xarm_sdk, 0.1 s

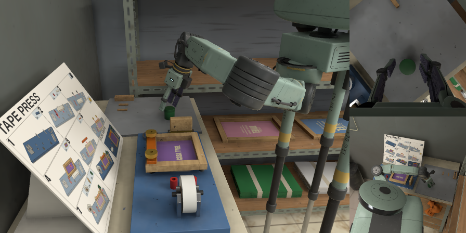R 560 -263 918, 23 -31 -92, -80 -60 0, 59. Base. Camera 864 661 1311, -31 -86 -42, -94 34 0
arm.set_servo_cartesian([560.1, -262.7, 917.6, 179.8, -22.4, -53.2])
arm.set_gripper_position(419)
base.move(0.0, 0.0, 0.0)

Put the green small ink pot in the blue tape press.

arm.set_servo_cartesian([560.0, -262.2, 904.7, 179.8, -22.5, -53.2])
base.move(-0.1, 0.0, 0.0)
